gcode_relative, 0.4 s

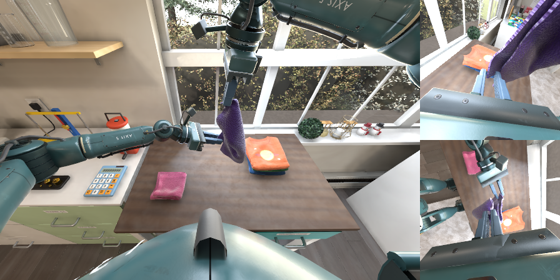R 450 -45 1206, 12 13 -98, 99 1 12, 6. L 516 -31 1004, 22 -90 -38, -97 -25 1, 19. Base. Head 0 43. Camera 112 0 1378, 73 0 -68, 0 -100 0

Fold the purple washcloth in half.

T1 G91 G1 X0.0 Y0.0 Z0.0 A0.0 B0.0 C0.0 S4.1
T2 G91 G1 X0.0 Y0.0 Z0.0 A0.0 B0.0 C0.0 S10.7
